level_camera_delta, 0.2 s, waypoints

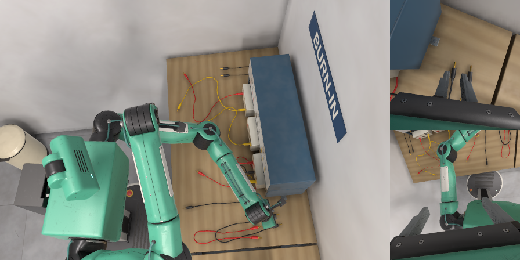R -194 961 403, -2 97 26, 6 26 -96, 110. L 219 1548 240, 40 91 10, 25 0 -97, 23. Base. Camera 1611, -7 92 39, 100 8 0

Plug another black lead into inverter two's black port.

R499500500 L502506501500500499500 B500500500
